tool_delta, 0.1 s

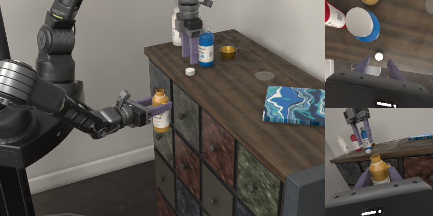R -36 792 1448, 72 13 69, 69 0 -72, 50. L 63 709 1614, 0 100 -1, 35 -1 -94, 56. Camera 772, -2 49 87, 100 4 0

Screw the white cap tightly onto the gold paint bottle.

R500500500500500500498 L500500500
